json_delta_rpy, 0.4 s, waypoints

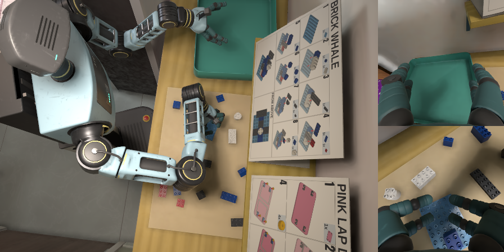R 462 -188 69, 26 -52 -81, -89 -46 1, 24, tips 19 -20 109, 19 20 109, -19 20 109, -19 -21 109. L 577 155 277, 88 -7 -47, -22 -93 -28, 112, tips 19 66 131, 19 -66 131, -19 -66 131, -19 66 131. Base. Camera 308 -390 1147, 5 22 -97, 96 -27 -1

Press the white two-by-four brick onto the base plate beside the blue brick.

{"right": {"position": {"x": 48.4, "y": -46.2, "z": -4.2}, "rotation": {"roll": -4.0, "pitch": -2.2, "yaw": -29.8}, "thumb": {"thumb_x": 0.0, "thumb_y": 0.1, "thumb_z": -0.2}, "index": {"index_x": 0.0, "index_y": 0.1, "index_z": -0.1}, "middle": {"middle_x": 0.0, "middle_y": 0.2, "middle_z": -0.1}, "ring": {"ring_x": 0.0, "ring_y": -0.4, "ring_z": -0.3}}, "left": {"position": {"x": 0.0, "y": 0.0, "z": -0.1}, "rotation": {"roll": 0.0, "pitch": -0.1, "yaw": 0.0}}}
